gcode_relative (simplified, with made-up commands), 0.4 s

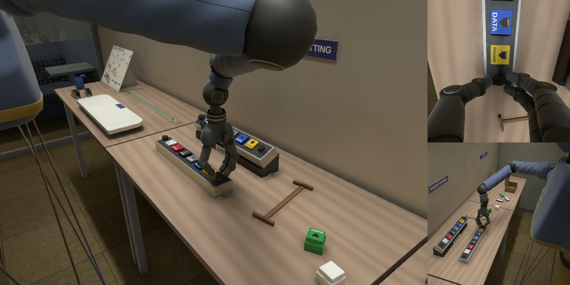R 607 -255 862, 0 0 -100, 100 -5 0, 24, tips 0 -24 176, 15 23 177, -15 21 177. Base. Camera 92 -992 1396, 51 75 -43, 82 -58 -4

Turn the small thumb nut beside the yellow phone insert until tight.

G91 G1 X0.5 Y-0.2 Z2.0 A0.0 B-0.1 C37.3 S25.6
M100 (index) 0.0 1.0 0.2
